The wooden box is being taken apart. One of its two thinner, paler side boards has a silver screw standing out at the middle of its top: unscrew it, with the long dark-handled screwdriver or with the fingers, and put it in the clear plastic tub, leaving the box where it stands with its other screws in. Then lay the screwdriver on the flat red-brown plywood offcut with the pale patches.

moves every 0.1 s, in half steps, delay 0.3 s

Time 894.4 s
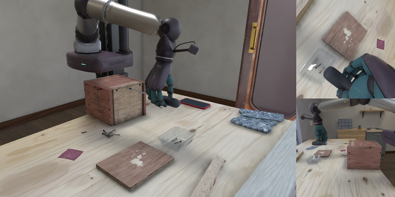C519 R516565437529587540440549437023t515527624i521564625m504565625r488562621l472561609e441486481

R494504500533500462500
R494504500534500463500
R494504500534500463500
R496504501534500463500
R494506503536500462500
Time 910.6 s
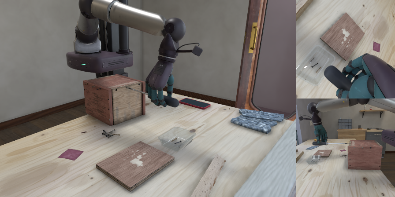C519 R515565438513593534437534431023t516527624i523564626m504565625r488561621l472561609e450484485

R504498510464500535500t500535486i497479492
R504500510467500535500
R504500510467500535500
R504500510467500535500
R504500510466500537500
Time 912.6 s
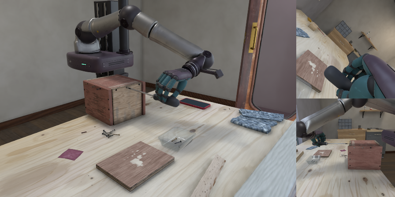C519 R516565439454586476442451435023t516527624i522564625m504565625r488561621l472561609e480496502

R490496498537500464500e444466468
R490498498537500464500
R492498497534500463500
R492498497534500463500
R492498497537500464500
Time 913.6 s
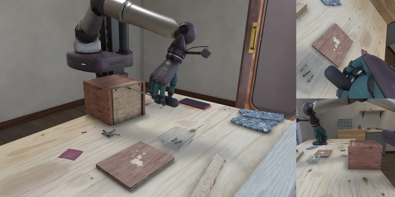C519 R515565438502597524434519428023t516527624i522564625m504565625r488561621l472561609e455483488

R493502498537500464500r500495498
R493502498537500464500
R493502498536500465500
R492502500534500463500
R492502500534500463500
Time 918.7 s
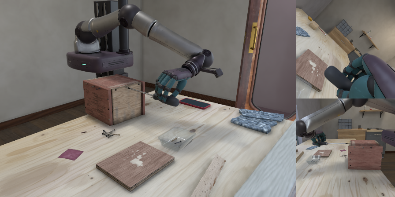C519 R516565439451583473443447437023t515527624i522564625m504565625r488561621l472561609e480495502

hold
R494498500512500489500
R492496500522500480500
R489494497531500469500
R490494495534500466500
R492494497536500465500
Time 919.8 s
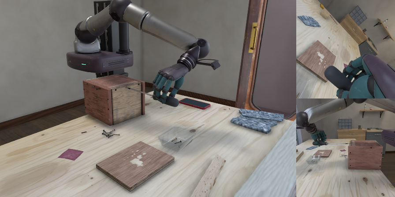C519 R515565439470595492435474429023t515527624i522564625m504565625r488561621l472561609e471488496

R492498497537500464500
R492498497537500464500
R493500498534500463500
R493500498534500463500
R492500500534500463500
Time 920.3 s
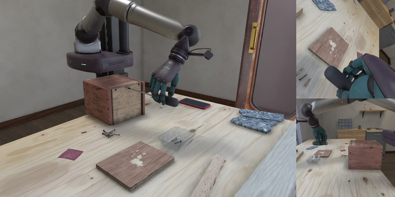C519 R515565439498598519433513427023t515527624i522564625m504565625r488561621l472561609e455483488

R492500497534500463500
R490500498534500463500
R493502498534500463500
R493502498534500463500
R494502500534498463500i498478492m501489495r501495498
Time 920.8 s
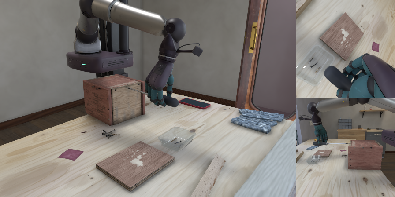C519 R515565438522588542440546435023t515527624i522564625m504565625r488561621l472561609e443487481

R493502498534500463500
R493504501534500463500
R493504501534500463500
R493504501534500463500
R494504500536500462500
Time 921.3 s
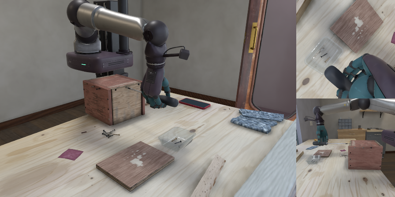C519 R515565438542567562456574450023t515527624i520564625m504565625r488561621l472561609e433496477

R496504501536500462500
R496504501534500463500
R494504503533500465500
R496502504524500476500
hold
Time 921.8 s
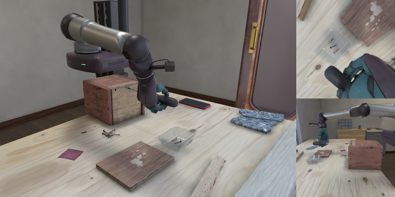C519 R514566438556536575478593471023t515527624i520564625m504565624r488561621l472561609e429510474

hold
hold
hold
R500496503
R503496503499498499500
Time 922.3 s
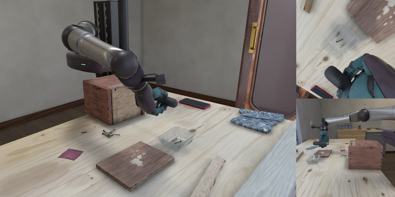C519 R514566438559519578490598483022t515527624i520564625m504565625r488561621l472561609e430515474

R503494503490498509500
R503492503478500520500
R503488503470500530500
R501488504466500534500e508430506
R503490506466500534500
R503490506464500535500
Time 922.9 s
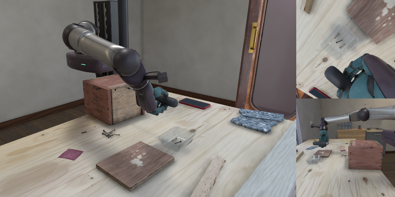C519 R515566438558526578486597479022t515527624i520564625m504565625r488561621l472561609e430513474

R503490506466500534500
R504490507466500537500t501535486i500479492r500496498
R504492507467500535500
R502492509467500535500
R502492509466500534500
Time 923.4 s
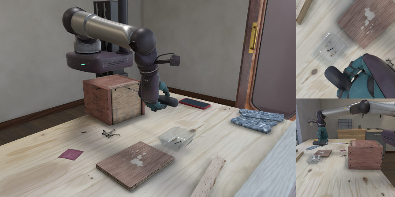C519 R515565438547557567463582456022t515527624i520564625m504565625r488561621l472561609e432499476

R504492510464498535500
R504492510464498535500
R504494510467498535500
R504494510467500535500
R504496510466500534500
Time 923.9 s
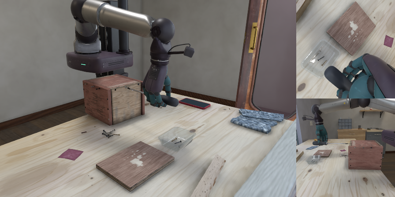C519 R515565438530582550445557439022t515527624i522564626m504565625r488561620l472561609e440488480

R505494509466500534500
R505496509466498534500
R505496509467500535500
R505498509466500537500i498478491r500497499
R505498509466500537500
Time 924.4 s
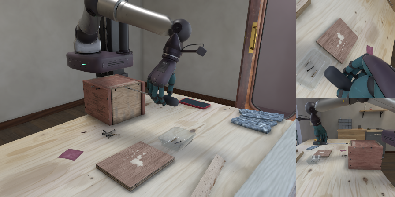C519 R515565439507596527435525429022t515527624i522564626m504565625r488561620l472561609e452483486

R505500509466498537500
R502498509466498534500
R502500509466500534500
R502500509466500534500
R504502510467500535500
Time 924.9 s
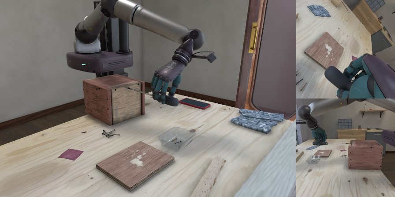C519 R516565439479598500433486427022t515527624i519564625m504565624r488561620l472561609e468486495

R504502510467500535500
R502502509469500534500
R500502508476500524500
hold
hold
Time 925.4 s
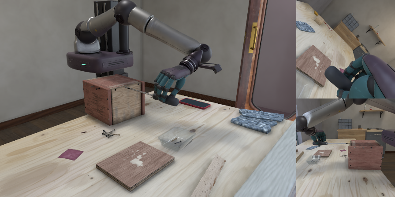C519 R516565439455587477441453434022t515527624i519564625m504565624r488561620l472561609e480495502

hold
R496500501
hold
hold
R494500500512500489500
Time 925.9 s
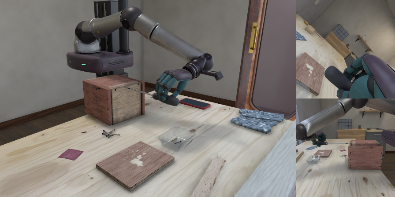C519 R516565440449580470446442439022t515527624i519564625m504565624r488561620l472561609e482498504

R492498497524502478500e473468482
R489496497533502468500
R489496497536500465500
R492496497537500464500
R492496497536500465500
R492494497534500463500
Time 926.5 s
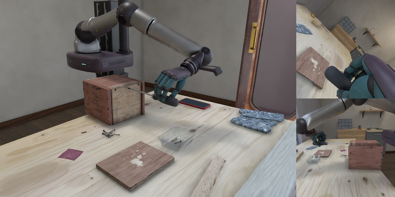C519 R515565439459589481439457433022t515527624i519564625m504565624r488561620l472561609e478493501

R493496498534500463500
R492496497536500462500
R492498497537500464500
R492498497537500464500
R493498498536500465500i501479492r500498500
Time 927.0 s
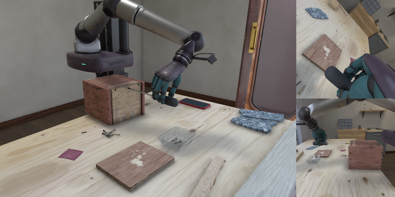C519 R515565439485599506433495426022t515527624i519564625m504565624r488561620l472561609e463484492

R493498498534500463500
R492498497534500463500
R492500497534500463500
R492500497534500463500
R493500498534500463500
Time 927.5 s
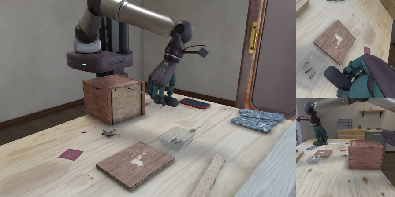C519 R515565439508595529435527429022t515527624i522564625m504565624r487561621l472561609e453483486

R492500497536500462500
R493502498536498462500
R493502498534498463500
R493502498534498463500
R493502498534500463500
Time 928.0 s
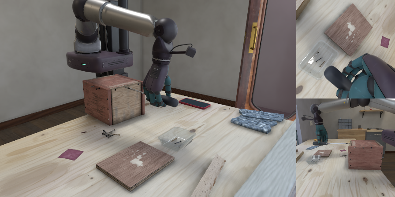C519 R515565439531580551445559440022t516527624i523564625m505565624r487561621l472561609e440488480

R493504498533500462500
R494504500533500462500
R494504500533500462500
R496504501534500463500
R496504501534500463500i497478491r501497499
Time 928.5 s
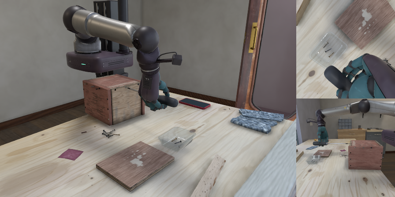C519 R514566438548555568464583458022t516527624i523564625m505565624r487561621l472561609e432499476

R496504501533500465500
R496502504524500473500
hold
hold
hold
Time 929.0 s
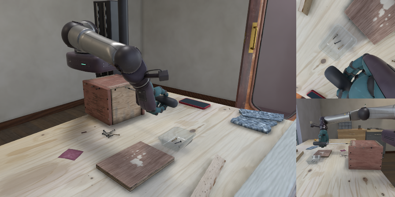C519 R514566438558524578487597480022t515527624i519564625m504565624r488561621l472561609e430512474

hold
R500496503
R503494503499500501500
R503492503488500511500
R503490503479500522500
R501488504470500530500e506434503
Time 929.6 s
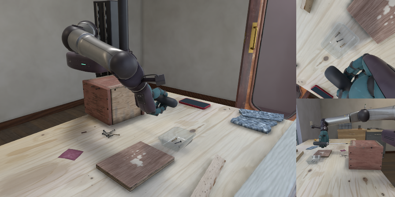C519 R514566438559519579491598484022t515527624i519564625m504565624r488561621l472561609e430516474

R503490506466500534500e511428506
R503490506464500535500e518430508
R503490506464500535500
R503490506466500534500
R503490506466500534500
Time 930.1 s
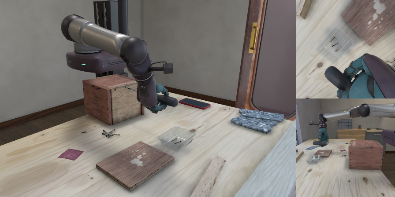C519 R515565438552545572472589465022t514527624i519564625m504565624r488561621l472561609e431503475

R504492507467500535500
R504492507467500535500
R504492510467500535500
R502492509466500534500
R502492509464500535500
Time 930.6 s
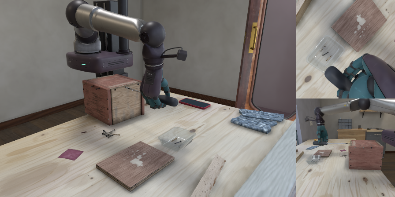C519 R515565438539570559453571447022t514527624i519564625m504565624r488561621l472561609e435494477

R505494509464500535500
R507494510466500537500
R505494509467500535500
R505494509467498535500
R505496509466498534500
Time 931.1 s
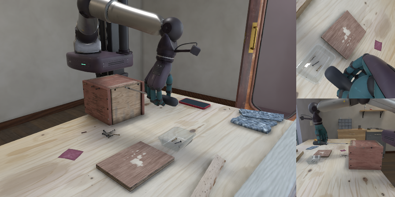C519 R515565439518590539439541433022t514527624i519564625m504565624r488561621l472561609e444485483

R507498510466500534500
R505498509466500534500
R505498509467500535500r500498500
R505498509467500535500
R505500509466500537500
